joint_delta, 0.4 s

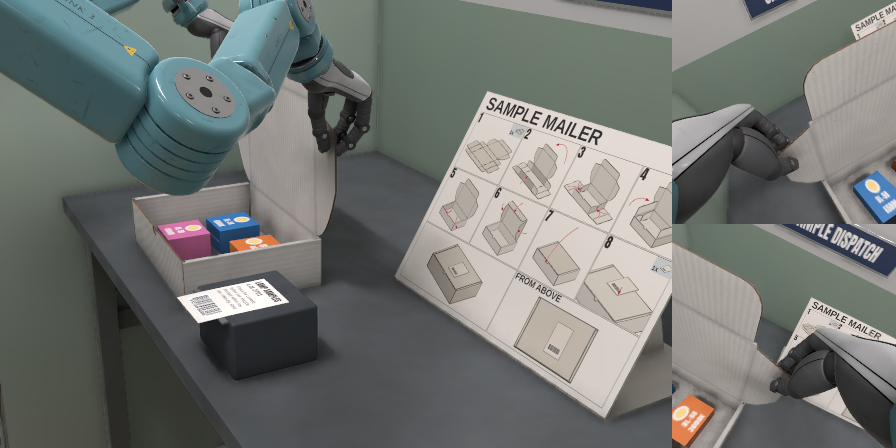R joints 47 35 -44 99 32 -72 62, 570 -172 225, 6 32 -95, 98 -21 -1, 1, tips 15 39 125, 21 54 126, 4 54 126. L joints 53 12 -15 63 39 -72 2, 643 174 226, -8 -32 -94, -98 21 1, 2, tips 15 -35 124, 21 -54 126, 4 -52 125. Torso joints 371. Base. Camera -106 -1061 533, 57 74 -36, 79 -61 0

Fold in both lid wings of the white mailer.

R494497503509481491525499t504530485i499482491m501490494 L492499500516484500527498t502485494i499512496m500505497 B500500500
